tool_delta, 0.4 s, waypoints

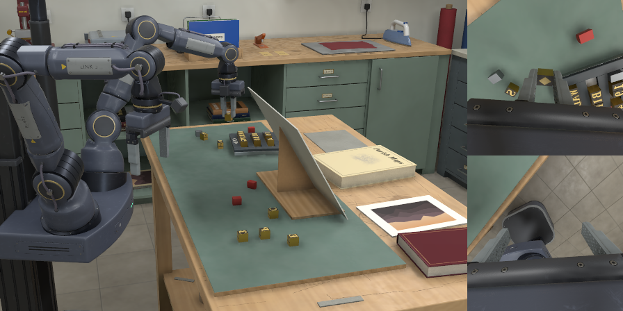R -187 493 1260, -1 100 0, -43 0 -90, 110. L -16 632 2083, 3 100 -1, 94 -3 -34, 23. Base. Camera 1587, 0 36 93, 100 0 0

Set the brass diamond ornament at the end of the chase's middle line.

R500500500500500500500 L468596508494503453477 B500500500
